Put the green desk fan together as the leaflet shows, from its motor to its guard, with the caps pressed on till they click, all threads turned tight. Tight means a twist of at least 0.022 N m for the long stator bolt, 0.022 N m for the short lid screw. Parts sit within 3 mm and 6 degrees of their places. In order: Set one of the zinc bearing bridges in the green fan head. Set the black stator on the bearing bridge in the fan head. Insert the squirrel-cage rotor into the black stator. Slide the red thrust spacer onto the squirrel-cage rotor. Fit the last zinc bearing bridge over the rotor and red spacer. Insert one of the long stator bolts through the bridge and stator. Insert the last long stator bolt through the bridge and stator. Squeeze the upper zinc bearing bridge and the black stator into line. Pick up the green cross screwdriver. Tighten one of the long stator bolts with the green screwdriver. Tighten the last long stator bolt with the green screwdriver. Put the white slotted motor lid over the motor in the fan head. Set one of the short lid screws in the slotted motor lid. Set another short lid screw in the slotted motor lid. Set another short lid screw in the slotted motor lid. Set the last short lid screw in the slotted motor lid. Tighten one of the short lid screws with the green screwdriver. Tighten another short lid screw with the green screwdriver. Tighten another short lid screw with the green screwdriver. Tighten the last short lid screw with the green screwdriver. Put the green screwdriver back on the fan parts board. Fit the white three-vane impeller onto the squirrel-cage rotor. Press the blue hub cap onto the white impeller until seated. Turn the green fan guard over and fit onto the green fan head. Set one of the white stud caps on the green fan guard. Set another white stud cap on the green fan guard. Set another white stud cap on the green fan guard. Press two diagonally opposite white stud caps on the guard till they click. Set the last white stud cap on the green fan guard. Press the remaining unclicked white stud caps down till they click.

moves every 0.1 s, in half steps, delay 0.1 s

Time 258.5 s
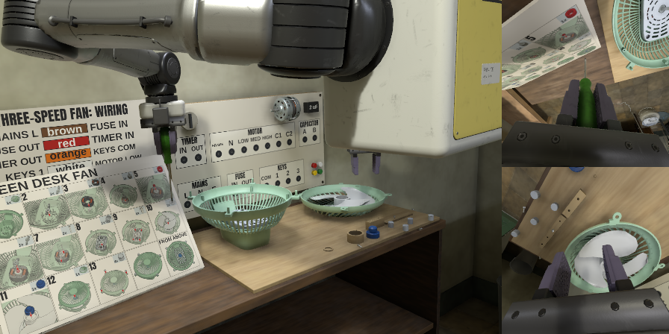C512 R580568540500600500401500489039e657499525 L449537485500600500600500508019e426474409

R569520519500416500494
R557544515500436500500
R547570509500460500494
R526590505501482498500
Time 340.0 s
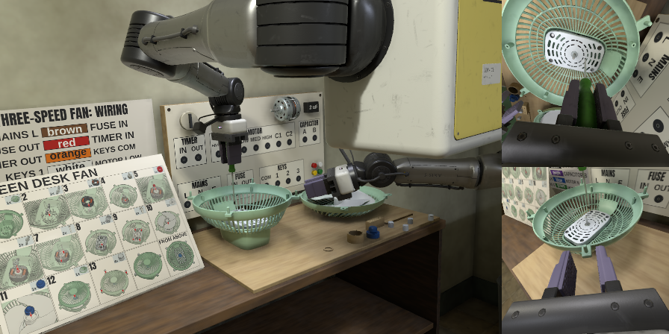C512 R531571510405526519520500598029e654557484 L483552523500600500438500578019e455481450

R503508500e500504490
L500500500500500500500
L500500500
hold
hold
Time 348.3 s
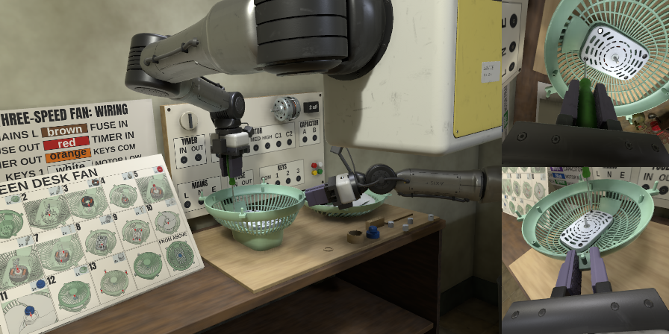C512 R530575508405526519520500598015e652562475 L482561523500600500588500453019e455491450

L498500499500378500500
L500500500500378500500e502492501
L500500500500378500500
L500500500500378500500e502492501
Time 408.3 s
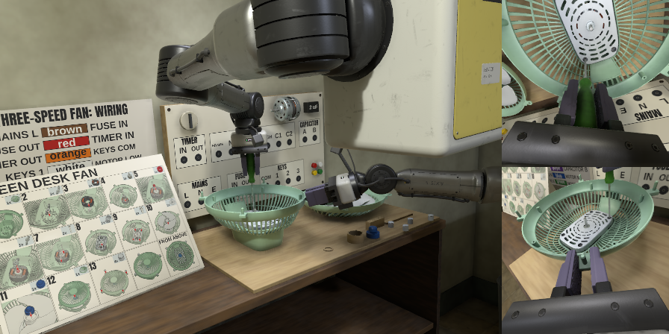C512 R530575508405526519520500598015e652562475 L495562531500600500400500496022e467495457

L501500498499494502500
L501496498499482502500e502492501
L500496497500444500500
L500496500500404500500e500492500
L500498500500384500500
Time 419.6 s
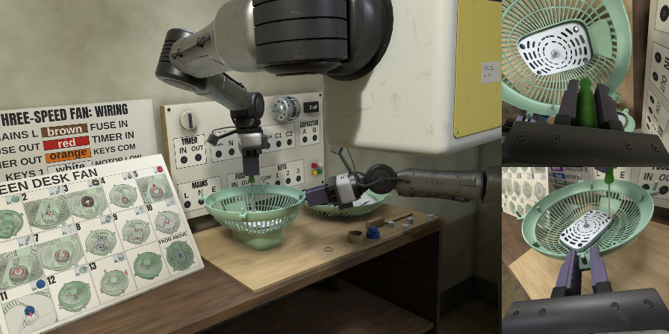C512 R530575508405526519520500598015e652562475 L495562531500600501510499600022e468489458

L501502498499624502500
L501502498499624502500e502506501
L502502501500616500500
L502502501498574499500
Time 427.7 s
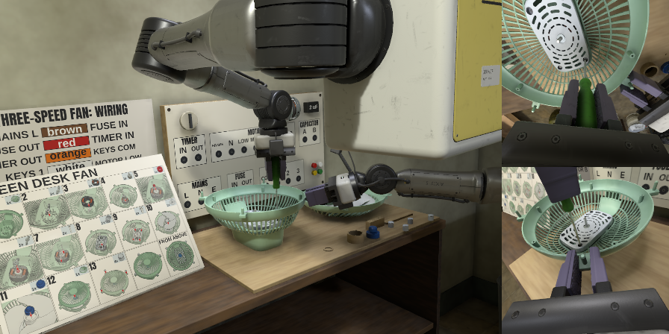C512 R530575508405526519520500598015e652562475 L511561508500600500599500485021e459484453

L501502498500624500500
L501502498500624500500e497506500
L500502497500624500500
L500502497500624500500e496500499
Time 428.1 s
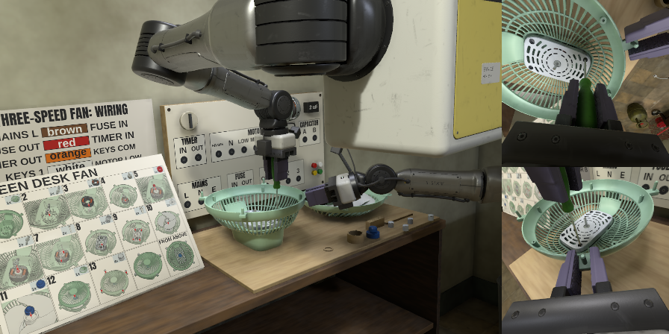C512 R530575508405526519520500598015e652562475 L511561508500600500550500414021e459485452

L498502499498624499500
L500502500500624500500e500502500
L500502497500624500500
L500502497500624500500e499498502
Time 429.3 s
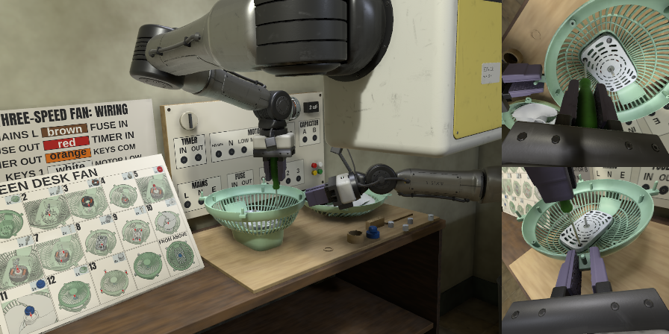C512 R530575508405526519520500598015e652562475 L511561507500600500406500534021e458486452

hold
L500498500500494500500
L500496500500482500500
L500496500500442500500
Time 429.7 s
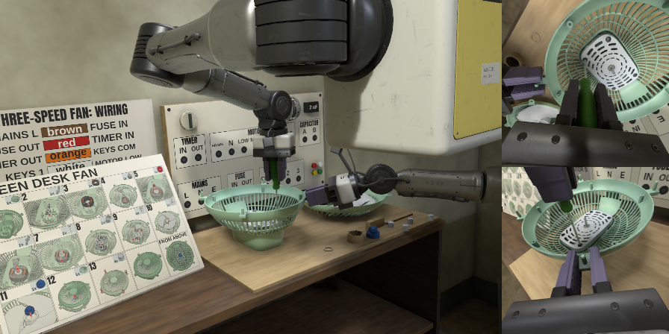C512 R530575508405526519520500598015e652562475 L511561507500600500405500532021e458486452

L500498500500402500500e500494503
L502500501500382500500
L502498501500378500500
L503500500500378500500e502498501
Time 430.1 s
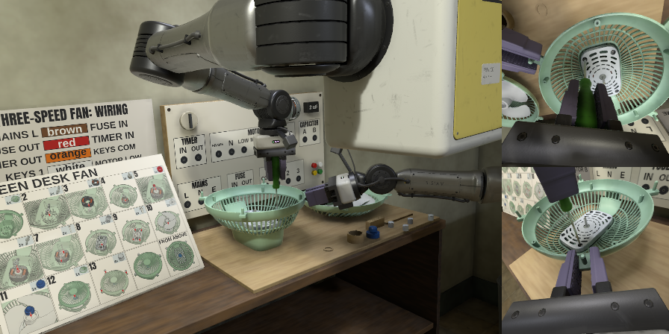C512 R530575508405526519520500598015e652562475 L511561508500600500407500465021e458486452

L500500500500378500500
L502500501500378500500e502496504
L500500500500378500500
L502498501500378500500e503496502
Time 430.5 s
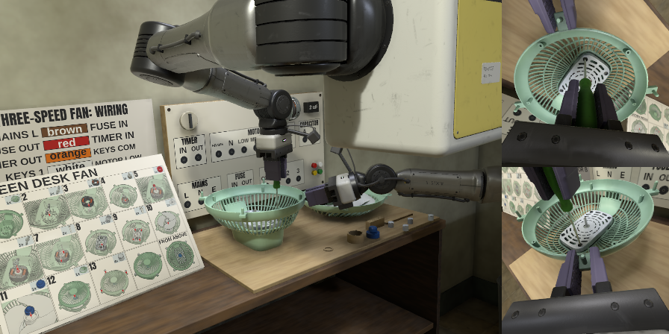C512 R530575508405526519520500598015e652562475 L511561508500600500468500405021e459485452

L500500500500376500500
L499500502500376500500e503492502
L499500502500378500500
Re502498501 L499498502500378500500e503492502
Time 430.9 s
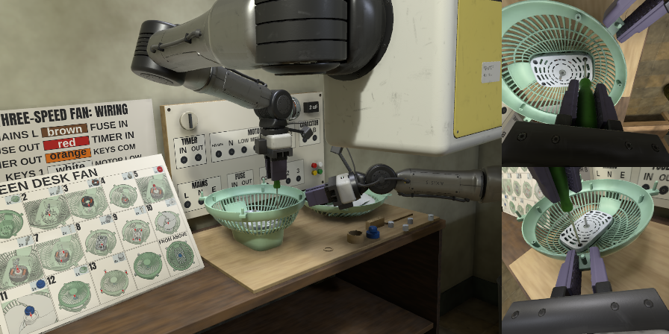C512 R530575508405526519520500598015e652561475 L511560508500600500553500415021e459484452

L500502500500378500500
Re500502503 L499500502500378500500e502494501
L499500502500378500500
L497498500500378500500e502494501
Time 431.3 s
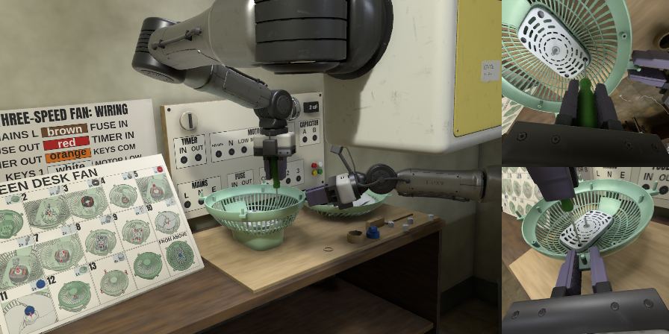C512 R530575508405526519520500598015e652561475 L511561508500600500599500487021e460483453

L498500499500376500500
L498500499500378500500e503492502
Re500504500 L498500499501378498500
L498498499501378498500e503490502
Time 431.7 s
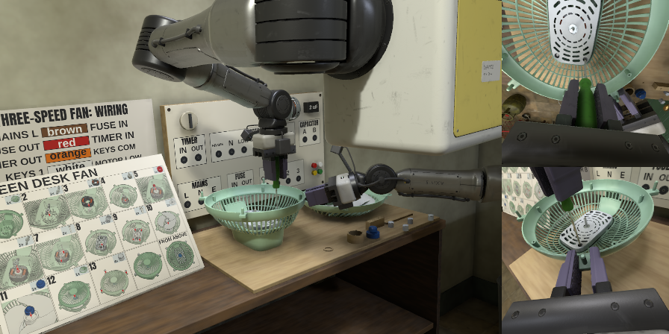C512 R530575508405526519520500598015e652561475 L510561508500600500573500569021e460482453

L500500497500378500500
L500498500500378500500
L501500498500384500500e505494504
L500504500500426500500
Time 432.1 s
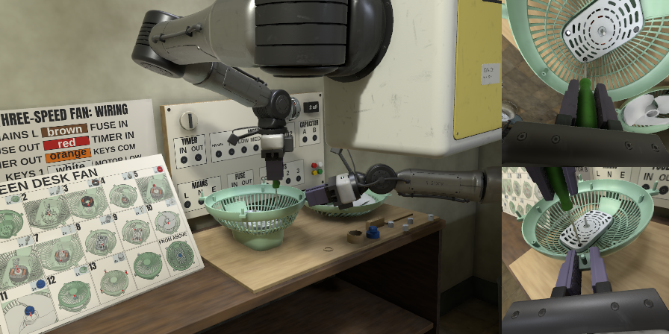C512 R530575508405526519520500598015e652562475 L510561508500600500494500600021e460481453

L500506500500480500500
L500506500500544500500
L500504500500594500500e498506499
L500504500500620500500
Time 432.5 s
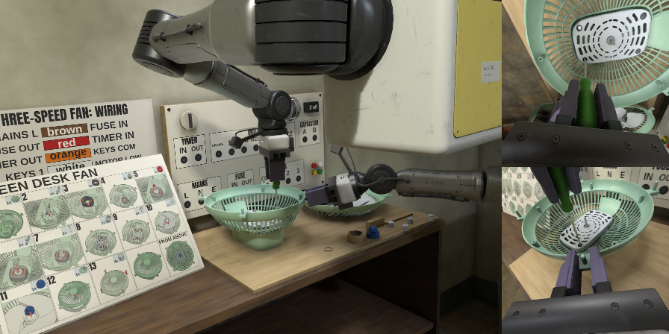C512 R530575508405526519520500598015e652562475 L510561508500600500494500600020e460481453

L500504500500626500500e497506498
L500504500500626500500
L502504501500626500500
L502504501500626500500e500508500
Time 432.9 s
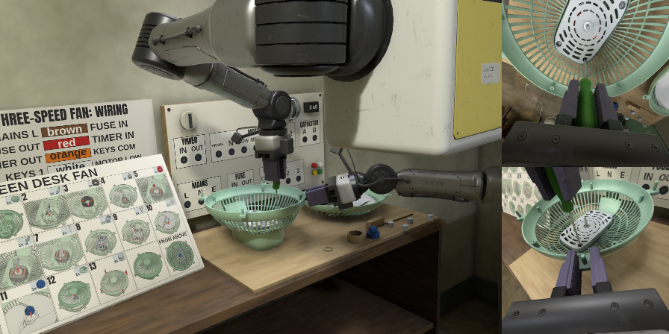C512 R530575508405526519520500598015e652562475 L511561508500600500573500568020e460483453

L500502500500626500500
L501502498500626500500e498504499
L501502498500626500500
L501502498500626500500e500504500
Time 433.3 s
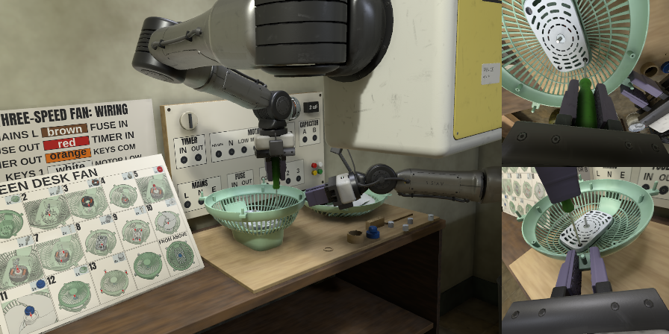C512 R530575508405526519520500598015e652562475 L511561508500600500599500485020e459484453

L501502498500624500500
L501502498500624500500e498504499
L501502498500622500500
L500502500500622500500e498504499
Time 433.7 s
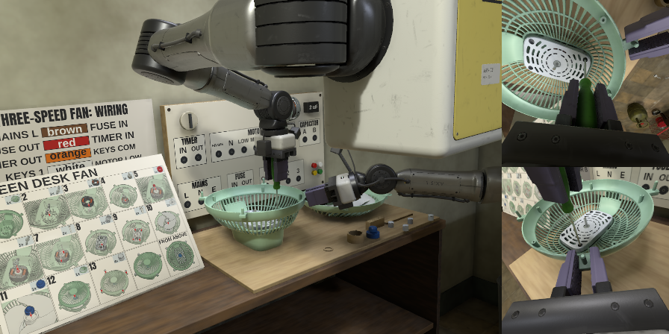C512 R530575508405526519520500598015e652562475 L511561508500600500550500413020e459485453

L500502500500624500500
L498502499500624500500e499502502
L500502497500624500500
L498502499500624500500e497502498
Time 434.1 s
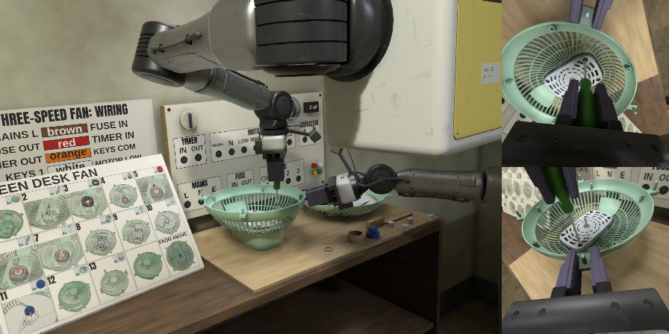C512 R530575508405526519520500598015e652562475 L511561508500600500464500407020e459485452

L498502499500624500500
L498502499500624500500e497502498
L498502499500624500500
L500502500500624500500e500500500
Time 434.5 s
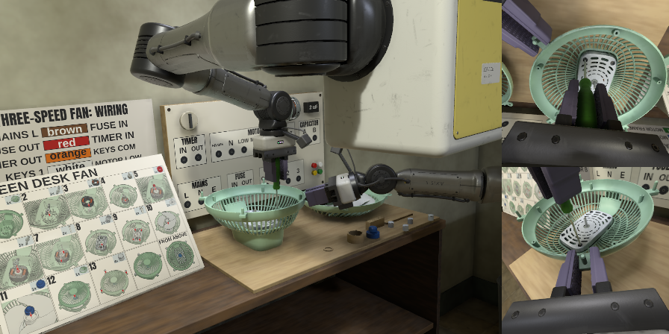C512 R530575508405526519520500598015e652562475 L511561507500600500405500470020e458486452

L500502500500616500500
L500502500500574500500
L500502500500528500500
hold
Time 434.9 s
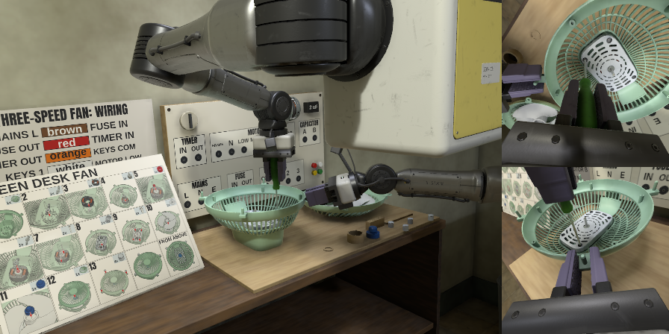C512 R530575508405526519520500598015e652562475 L511561508500600500406500535020e458486452

L500502500500500500500
hold
L500500500500498500500
L500498500500494500500
L500496500500480500500
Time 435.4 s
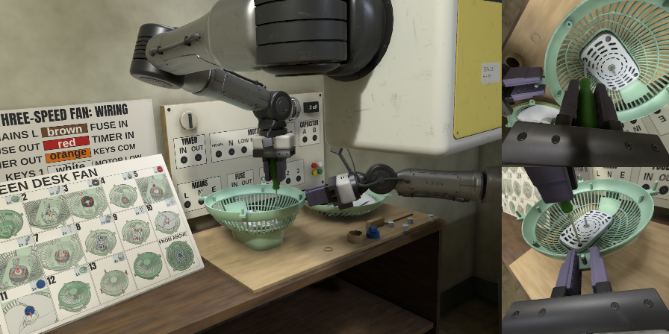C512 R530575508405526519520500598015e652562475 L510561508500600500406500535020e458486452

L500496500500442500500e500490503
L501498498500402500500
L503498500500382500500
L503500500500378500500e502498504
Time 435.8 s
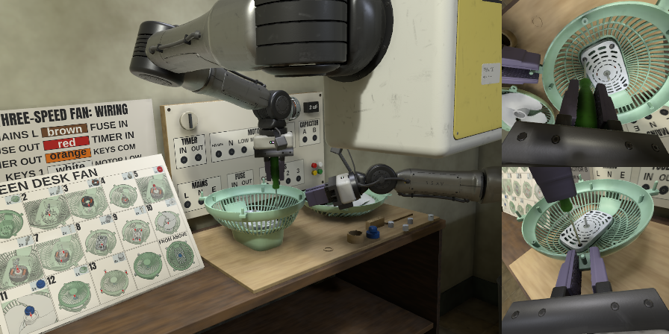C512 R530575508405526519520500598015e652562475 L511561507500600500401500486020e458486452

L502500501500378500500
L502500501500378500500e502496504
L500500500500378500500
L499498502500378500500e504496501
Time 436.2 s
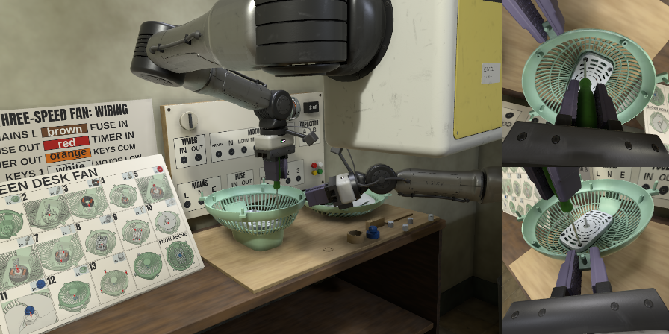C512 R530575508405526519520500598015e652562475 L511561508500600500448500415020e459485452

L499500502500378500500
L500500503500378500500e503496502
L502500501500378500500e503494502
Re500496503 L500500500500376500500e503492502
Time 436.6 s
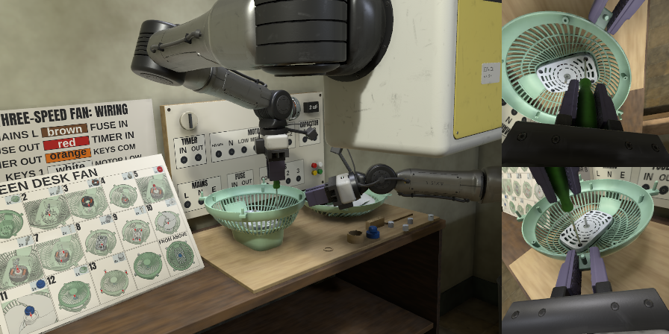C512 R530575508405526519520500598015e652561475 L511561508500600500533500405020e459484453

L497500500500376500500
Re500502503 L497500500500378500500e502494501
L499500502500378500500
L500500500500378500500e503494502
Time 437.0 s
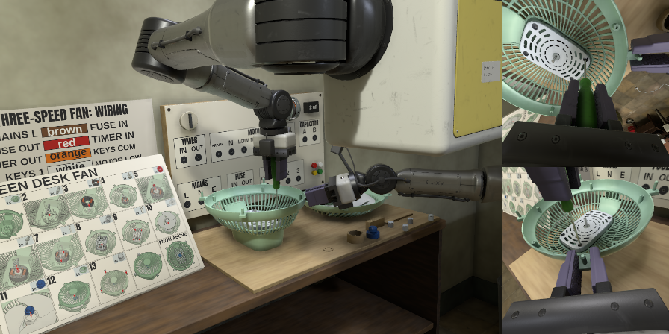C512 R530575508405526519520500598015e652561475 L511561508499600500594501466020e460483453

Re500502500 L500500500501378498500
L498500499501378498500e502492501
L498500499500376500500
L499496502500376500500e505490504
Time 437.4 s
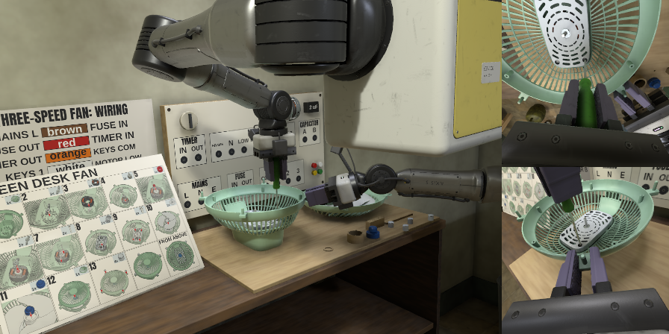C512 R530575508405526519520500598015e652562475 L510561508500600500586500551020e460482453

L500500500500378500500
L498500499500378500500e503490500
Re502508501 L500502497500378500500
L500500497500386500500
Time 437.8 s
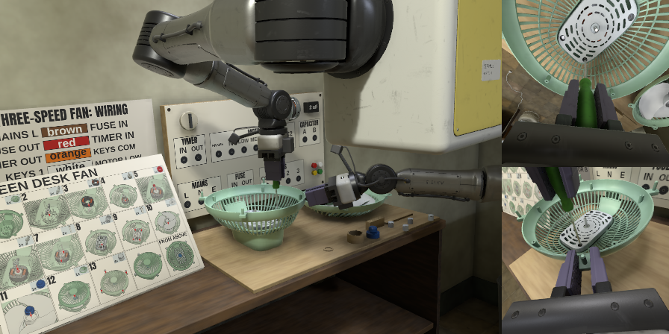C512 R530575508405526519520500598015e652563475 L510561508500600500515500599020e461480453

L500500500500426500500
L500510500500478500500
L500504500500544500500
L500504500500596500500
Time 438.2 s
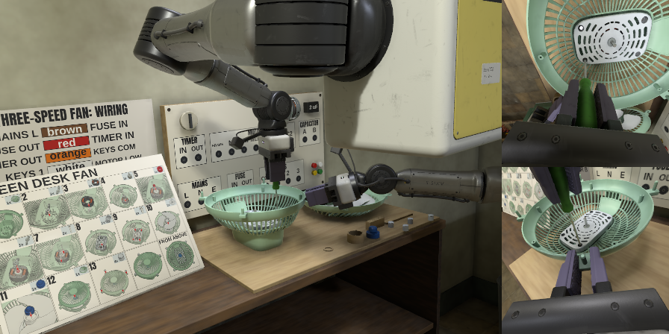C512 R530575508405526519520500598015e652562475 L510561508500600500476500597020e461480453

L500504500501620498500e495508496
Re500498503 L500504500500626500500
L502504501500626500500
L502504501500626500500
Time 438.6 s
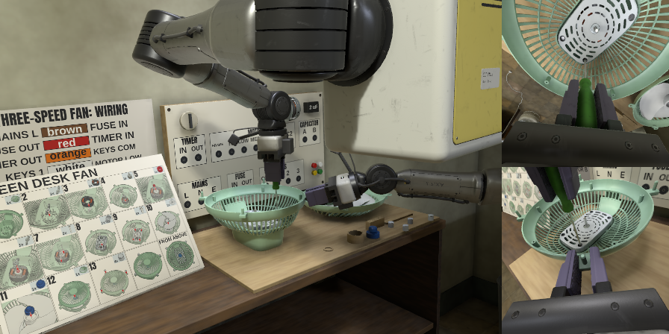C512 R530575508405526519520500598015e652562475 L510561508500600500557500582020e460481453

L502504501500624500500
L500502500500624500500e495508496
L501502498500624500500
L501502498500624500500e498502499
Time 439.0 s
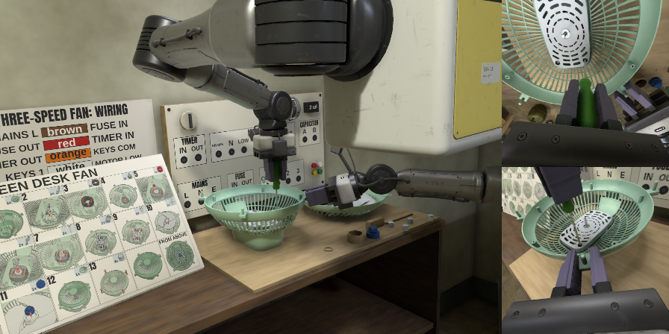C512 R530575508405526519520500598015e652562475 L511561508500600500600500507020e460483453

L501502498500626500500
L501502498500626500500
L500502500500624500500e498506499
L500502500500624500500
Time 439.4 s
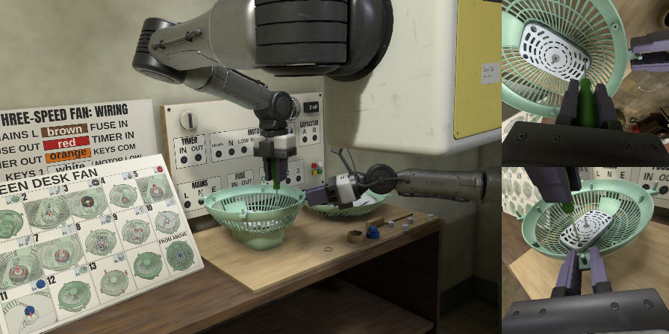C512 R530575508405526519520500598015e652562475 L511561508500600500568501426020e459484453

L500502500500622500500e500502500
L500502497500622500500
L500502497500624500500
L498502499500624500500e497502500
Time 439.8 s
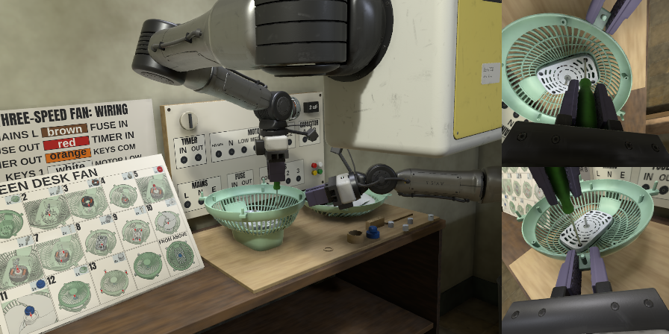C512 R530575508405526519520500598015e652562475 L511561508500600500486500401020e459485452

L498502499500624500500
L498502499500624500500
L498502499500624500500e497502498
L498502499500624500500
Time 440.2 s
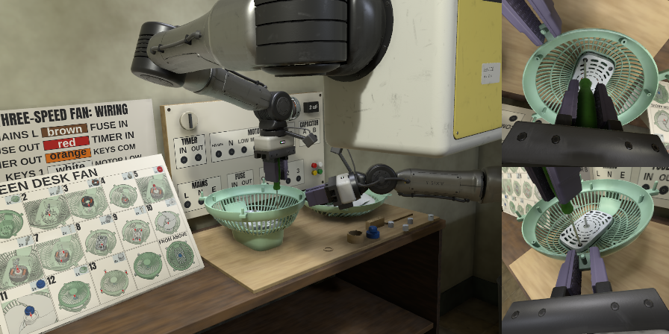C512 R530575508405526519520500598015e652562475 L511562508500600500414500449020e458486452

L498502499500624500500e498500499
L497502500500616500500
L499502502500574500500
L500502500500528500500
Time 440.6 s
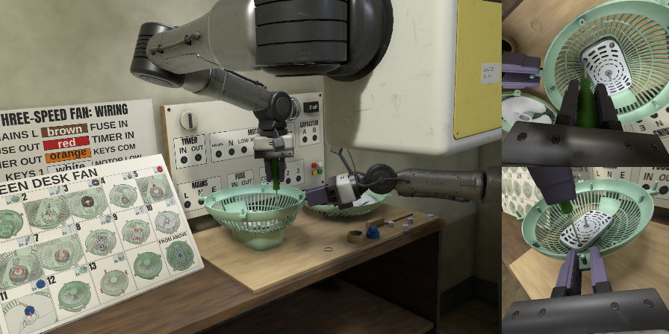C512 R530575508405526519520500598015e652562475 L511562508500600500405500530020e458486452

hold
hold
L500498500500494500500
L500496500500480500500
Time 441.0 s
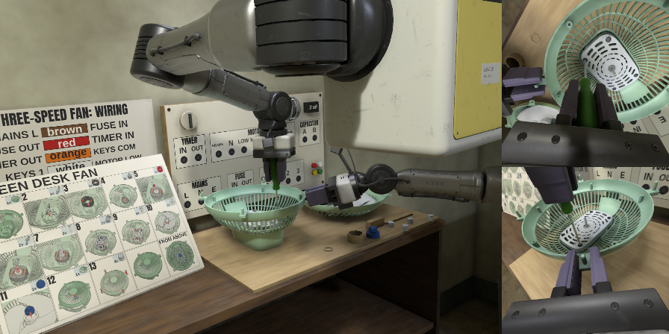C512 R530575508405526519520500598015e652562475 L511562507500600500406500535020e458486452

L500496500500442500500e500490503
L500498500500402500500
L502498501500382500500
L503500500500378500500e500498503
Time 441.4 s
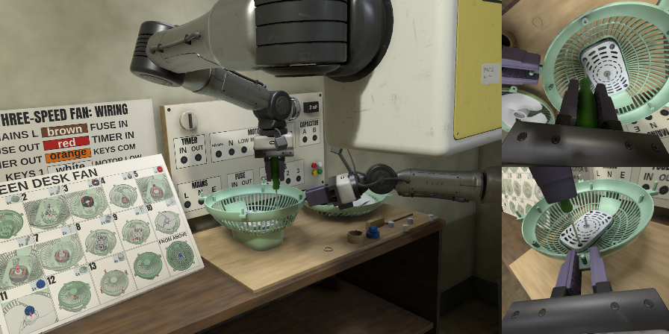C512 R530575508405526519520500598015e652562475 L511561507500600500401500486020e458486452

L502500501500378500500
L500498500500378500500e503494502
L500500500500378500500
L502500501500378500500e506494502
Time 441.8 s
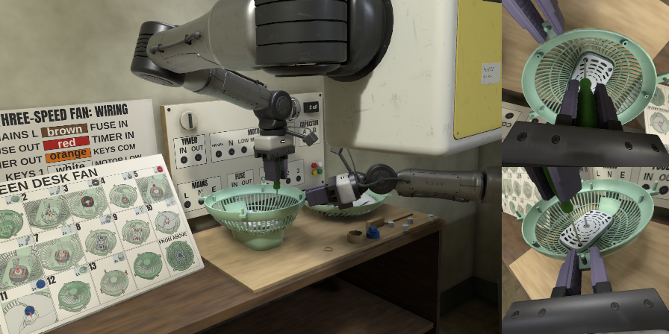C512 R530575508405526519520500598015e652561475 L511561508500600500448500415020e459485452

L502502501500378500500
L499498502500376500500e503494502
L499498502500376500500
L499500502500378500500e505496504
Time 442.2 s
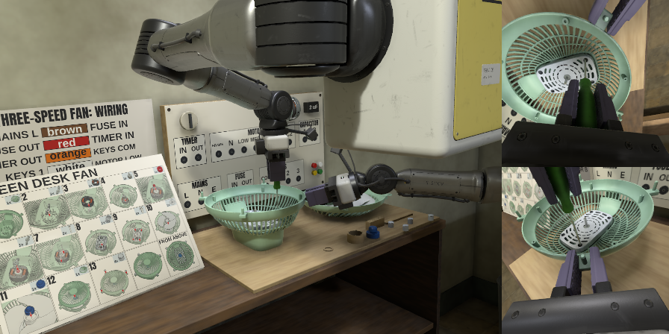C512 R530575508405526519520500598015e652562475 L511561508500600500533500406020e459484453

L500500500500378500500
L499500502500378500500e505494504
L497500500498378499500
L497500500500378500500e503494502
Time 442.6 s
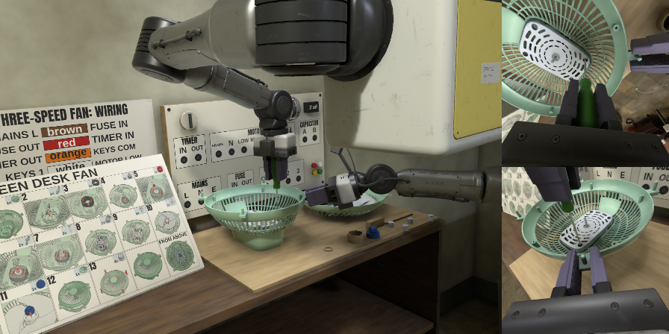C512 R530575508405526519520500598015e652561475 L511561508500600500594500466020e460483453

L498500499500378500500
L500498500500378500500e504488501
Re500506503 L500500500500376500500
L498500499500376500500
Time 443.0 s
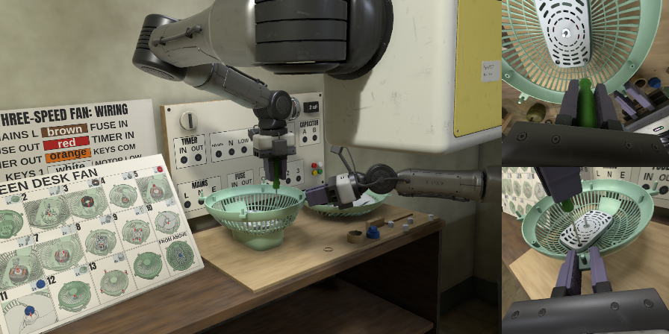C512 R530575508405526519520500598015e652563475 L510561508500600500586500551020e460481453

L500496500501378498500
L498502499500378500500
L498498499500378500500e505492504
L500500500500384500500
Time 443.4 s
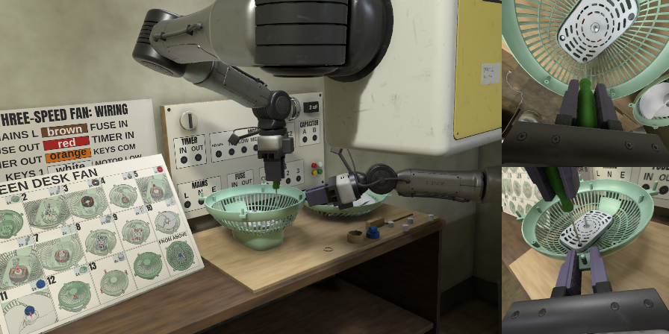C512 R530575508405526519520500598015e652562476 L510561508500600500515500599020e461480453

L500504500500426500500
L498508499500480500500
L500506500500544500500
L500504500500594500500e500504500
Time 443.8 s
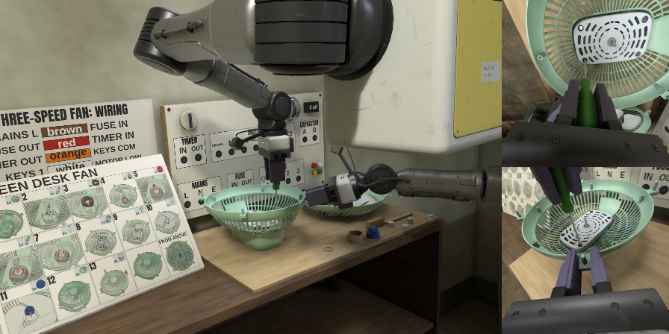C512 R530575508405526519520500598015e652561476 L510562508500600500477500597020e461480453

L500504500500620500500
L500504500502626501500
L500504500502626501500e497508498
L500504500500626500500
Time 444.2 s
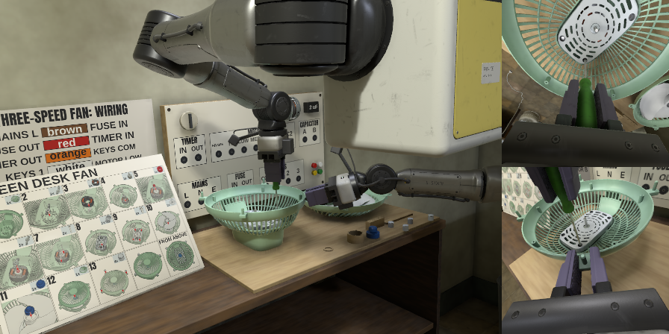C512 R530575508405526519520500598015e652562476 L510562508500600500556500583020e460481453

L502502501500626500500e498506499
L502502501500626500500
L503502500500626500500e498504499
L501502498500626500500
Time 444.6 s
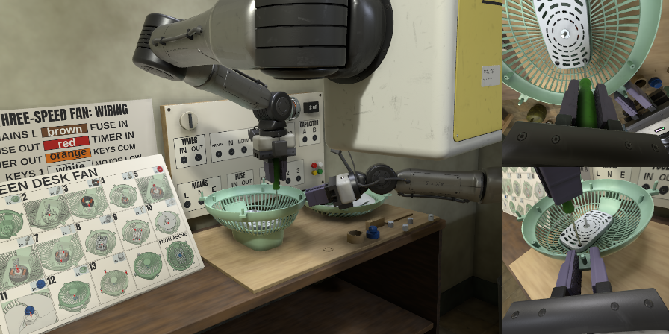C512 R530575508405526519520500598015e652562476 L511562508500600500600500508020e460483453

L501502498500626500500
L500502500500624500500e497506498
L500502500500622500500
L501502498500622500500e500504500
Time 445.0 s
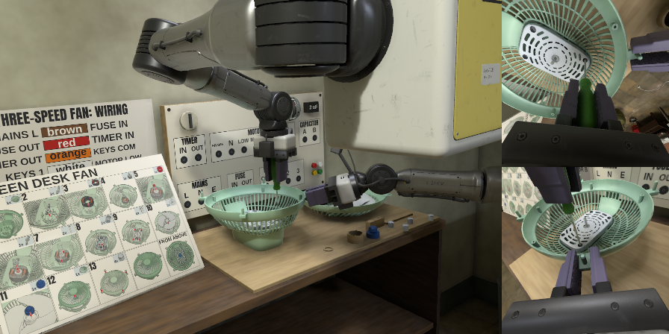C512 R530575508405526519520500598015e652562476 L511562508500600500568500426020e460484453

L500502497500624500500
L500502497500624500500e497502498
L498502499500624500500
L498502499500624500500e497502500
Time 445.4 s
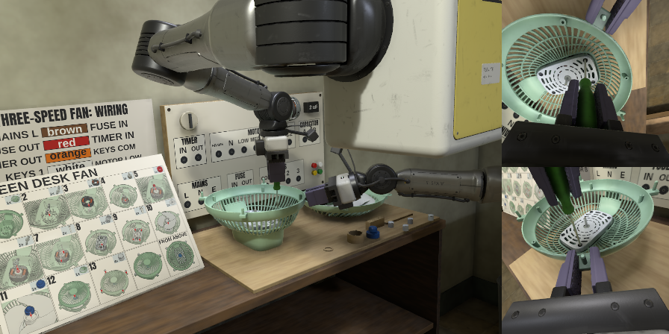C512 R530575508405526519520500598015e652562476 L511562508500600500486500401020e459485453

L498502499500624500500
L497502498500624500500e497500500
L498502499500624500500
L498502499500624500500
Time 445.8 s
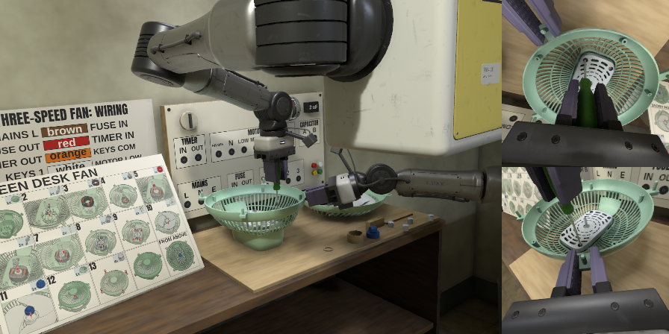C512 R530575508405526519520500598015e652562476 L511562508500600500414500450020e459485452

L498502499500624500500e497502498
L498502499500616500500
L498502499500574500500
hold
